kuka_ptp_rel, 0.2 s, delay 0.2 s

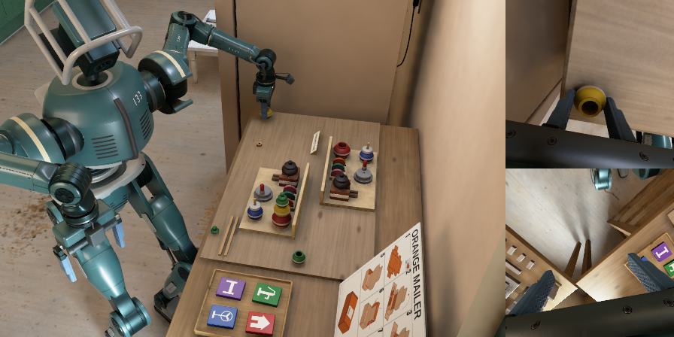R joints -21 135 29 112 -51 76 -143, 392 -278 261, 0 0 -100, 0 100 0, 110. L joints 84 136 -104 109 -92 71 2, 83 605 37, 0 0 -100, 50 -87 0, 44. Torso joints 351. Base. Camera 1112 -556 1088, -52 55 -65, 74 68 -2

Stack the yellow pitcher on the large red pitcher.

L: PTP_REL {A1 -1.18, A2 -0.08, A3 3.28, A4 0.70, A5 1.42, A6 2.04, A7 0.60}
L: GRIP(38.2)
